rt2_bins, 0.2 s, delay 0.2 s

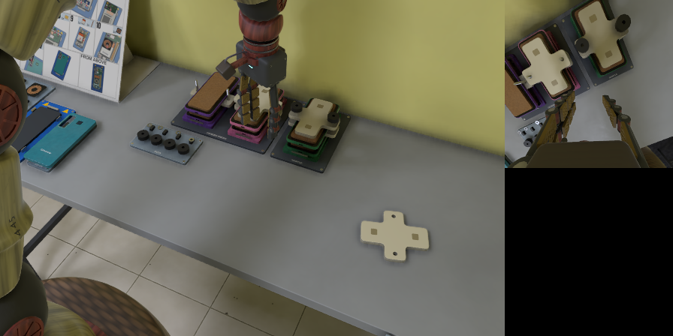R 634 65 98, 0 1 -100, -28 -96 -1, 58. Base. Camera 23 -338 744, 56 39 -73, 56 -83 -2

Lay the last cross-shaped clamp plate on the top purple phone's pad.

0 118 88 125 129 128 88 142 128 128 128
